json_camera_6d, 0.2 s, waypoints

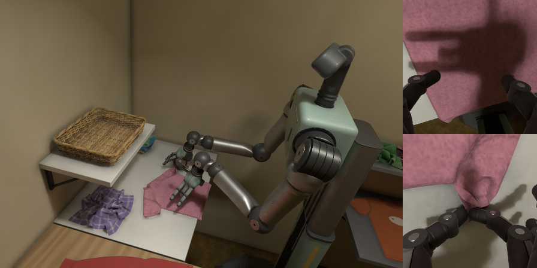R -136 191 1557, -41 73 55, -88 -47 -4, 0, tips 0 -11 143, 23 78 145, 0 6 143, -23 78 145. L -67 287 1342, -30 73 61, 58 -36 73, 72, tips 0 46 145, 23 -103 129, 0 -43 147, -23 -103 129. Base. Camera 1833, 13 -84 -53
{"right": {"position": [-0.136, 0.191, 1.557], "rotation": [-0.232, 0.503, -0.833, -0.882, -0.469, -0.037], "gripper": 0.000, "thumb": [0.000, -0.011, 0.143], "index": [0.023, 0.078, 0.145], "middle": [0.000, 0.006, 0.143], "ring": [-0.023, 0.078, 0.145]}, "left": {"position": [-0.067, 0.287, 1.342], "rotation": [-0.755, -0.575, 0.317, 0.582, -0.363, 0.727], "gripper": 0.072, "thumb": [0.000, 0.046, 0.145], "index": [0.023, -0.103, 0.129], "middle": [0.000, -0.043, 0.147], "ring": [-0.023, -0.103, 0.129]}, "base": [0.000, 0.000, 0.000]}

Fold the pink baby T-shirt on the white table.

{"right": {"position": [-0.136, 0.191, 1.557], "rotation": [-0.233, 0.502, -0.833, -0.883, -0.469, -0.036], "gripper": 0.000, "thumb": [0.000, 0.012, 0.130], "index": [0.023, 0.078, 0.145], "middle": [0.000, -0.025, 0.122], "ring": [-0.023, 0.077, 0.145]}, "left": {"position": [-0.101, 0.286, 1.316], "rotation": [-0.662, -0.623, 0.417, 0.694, -0.300, 0.654], "gripper": 0.056, "thumb": [0.000, 0.040, 0.145], "index": [0.023, -0.103, 0.129], "middle": [0.000, -0.031, 0.147], "ring": [-0.023, -0.103, 0.129]}, "base": [0.000, 0.000, 0.000]}
